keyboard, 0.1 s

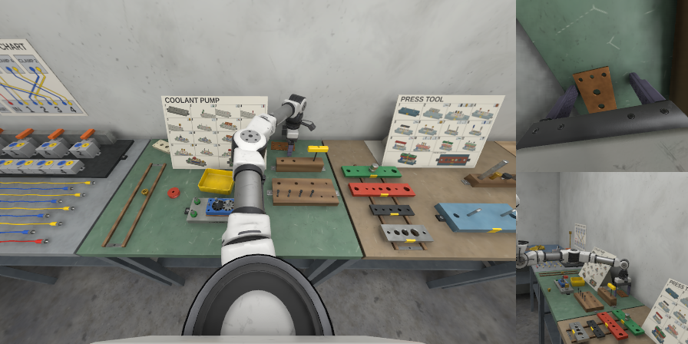R 156 564 664, 0 100 0, -9 0 -100, 95. Base. Head 0 49. Camera 576, 0 75 66, 100 0 0

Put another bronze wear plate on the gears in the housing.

> x40
